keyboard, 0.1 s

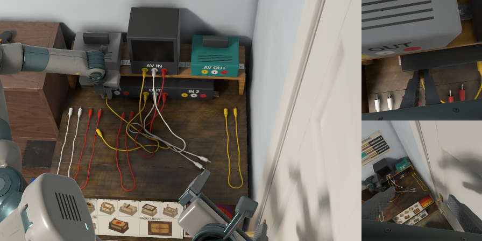R 81 850 390, 22 69 69, 73 36 -58, 128. L -286 1491 1115, 1 97 26, 100 0 -5, 11. Base. Camera 1527, -1 83 56, 100 1 0

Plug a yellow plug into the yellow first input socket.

L> w1 z15
